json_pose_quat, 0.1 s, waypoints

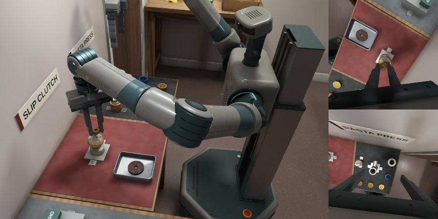R 613 -38 252, 0 0 -100, 0 -100 0, 128. L 604 380 112, -1 -1 -100, 83 55 -1, 24. Base. Camera 330 1034 770, 5 -77 -64, -99 -10 4
{"right": {"position": [0.613, -0.038, 0.252], "rotation": [0.001, 1.000, 0.000, -0.001], "gripper": 0.128}, "left": {"position": [0.604, 0.380, 0.112], "rotation": [0.001, -0.472, -0.882, 0.005], "gripper": 0.024}, "base": [0.000, 0.000, 0.000]}

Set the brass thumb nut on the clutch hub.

{"right": {"rotation": [0.000, 1.000, 0.000, -0.001]}, "left": {"position": [0.610, 0.383, 0.112], "rotation": [-0.001, -0.464, -0.886, 0.000], "gripper": 0.000}, "base": [0.000, 0.001, -0.001]}
